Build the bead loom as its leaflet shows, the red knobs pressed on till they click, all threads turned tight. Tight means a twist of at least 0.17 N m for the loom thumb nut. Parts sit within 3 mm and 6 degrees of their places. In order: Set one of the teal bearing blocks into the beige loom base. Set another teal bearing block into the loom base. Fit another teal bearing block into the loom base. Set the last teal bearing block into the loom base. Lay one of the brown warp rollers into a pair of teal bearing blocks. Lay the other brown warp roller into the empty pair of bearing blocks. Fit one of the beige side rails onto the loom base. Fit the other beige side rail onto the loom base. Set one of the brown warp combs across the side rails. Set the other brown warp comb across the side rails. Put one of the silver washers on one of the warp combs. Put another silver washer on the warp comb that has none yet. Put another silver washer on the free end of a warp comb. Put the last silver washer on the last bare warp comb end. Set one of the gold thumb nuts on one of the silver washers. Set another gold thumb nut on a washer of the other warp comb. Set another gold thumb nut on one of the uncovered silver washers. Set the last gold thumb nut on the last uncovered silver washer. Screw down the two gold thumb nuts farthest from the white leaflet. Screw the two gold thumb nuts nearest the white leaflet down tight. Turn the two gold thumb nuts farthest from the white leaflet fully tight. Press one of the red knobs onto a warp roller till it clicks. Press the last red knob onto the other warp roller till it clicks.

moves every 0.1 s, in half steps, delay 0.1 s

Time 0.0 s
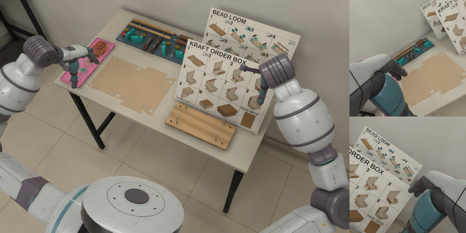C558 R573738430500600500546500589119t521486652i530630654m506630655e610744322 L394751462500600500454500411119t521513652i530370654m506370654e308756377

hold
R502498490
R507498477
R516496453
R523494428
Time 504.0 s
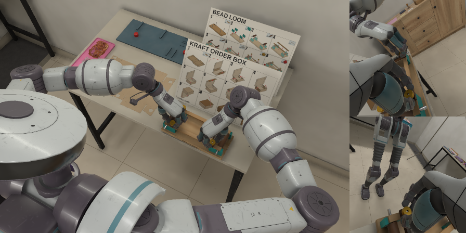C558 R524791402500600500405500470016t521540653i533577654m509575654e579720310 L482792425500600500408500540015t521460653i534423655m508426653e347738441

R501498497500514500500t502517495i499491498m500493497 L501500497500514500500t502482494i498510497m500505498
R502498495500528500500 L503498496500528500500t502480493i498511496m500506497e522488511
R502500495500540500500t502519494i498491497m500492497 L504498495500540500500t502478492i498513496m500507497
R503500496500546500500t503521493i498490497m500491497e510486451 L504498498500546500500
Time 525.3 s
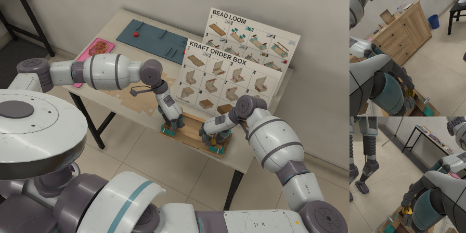C558 R526791403500600500401500510012t517543652i535575654m509576653e581719299 L481792423500600500432500573011t523458652i536423655m508431652e354734444

R500498500502510499500 L500500500500510500500
R500500500502512499500t512524491 L500500500500510500500t499480493i496517494m500501500
R500500500500498500500 L500500500500498500500
hold
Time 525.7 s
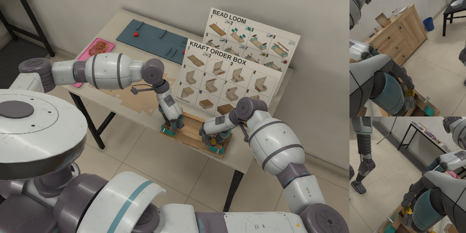C558 R526791402500600500401500515013t517542652i534575655m509576653e581719297 L481792423500600500436500577011t524459652i535423655m508431651e356734445

hold
hold
hold
L501500497501510502500
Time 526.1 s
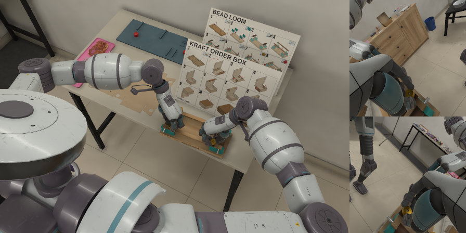C558 R526791402500600500401500513013t518542652i534576655m509575653e581719298 L481792423500600500435500576011t523459652i535423655m508431652e355734445

Rt512524492i497486495m499490496 L501500497501518502500t498480493
L501500497501522502500
L499500498500522500500
L499500498500524500500
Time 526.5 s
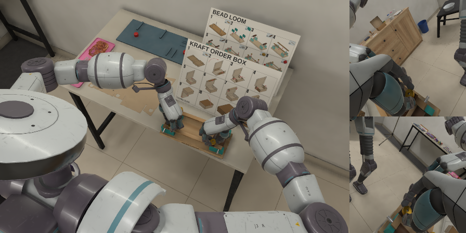C558 R526791402500600500401500513013t519542652i535576655m508575653e581719298 L481792423499600500442499581011t523459652i535423655m508431652e358733445

Rt512523492i496486495m500492497 L499500498500524500500
L499500498501518502500
Rt511521493 L500500500501512502500t502482494m501499500
L499500498500508500500
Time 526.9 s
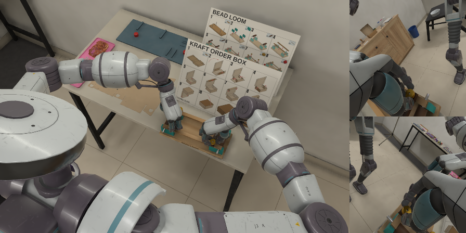C558 R525791402500600500401500513013t522542653i534577655m508575653e581719298 L481792422499600501455499589010t520458652i535422655m508432652e362733446

R500500500500500500500 L500500500500500500500
hold
hold
Rt507521492m500494497
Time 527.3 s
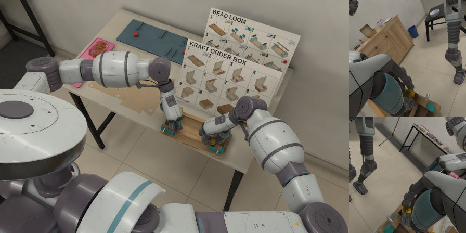C558 R525791402500600500401500513013t522542653i534577655m508574653e581719298 L482792422499600501455499589011t521458652i535422655m509432651e363733446

hold
Li496519494m500499501
Rt507523492i496483494m500492497 L498500501500506500500
L497500499500512500500
Rt507524491i497482493 L498500501500516500500
L498500501500518500500t501483494m500498500
L498500501500518500500t500484495i498518494
